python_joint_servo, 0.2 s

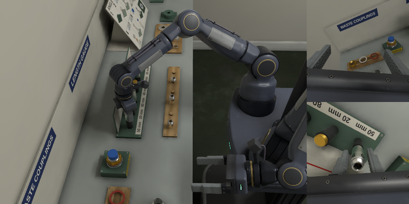R joints -6 62 25 62 -43 73 7, 591 -37 90, 0 0 -100, -53 84 0, 37. L joints 59 -31 -5 144 85 60 25, 322 343 321, 98 -7 -21, -15 -89 -43, 110. Torso joints 493. Base. Camera 373 743 1047, 9 -66 -74, -100 -8 -5
right.servo_j([-0.113, 1.082, 0.440, 1.078, -0.756, 1.273, 0.114])
right.gripper.move(0.037)
left.servo_j([1.036, -0.550, -0.090, 2.511, 1.489, 1.044, 0.432])
left.gripper.move(0.110)
torso.move(0.493)
base.move(0.000, 0.000, 0.000)

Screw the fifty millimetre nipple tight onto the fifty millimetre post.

right.servo_j([-0.081, 1.097, 0.512, 1.078, -0.819, 1.296, -0.367])
left.servo_j([1.036, -0.551, -0.090, 2.510, 1.489, 1.043, 0.434])
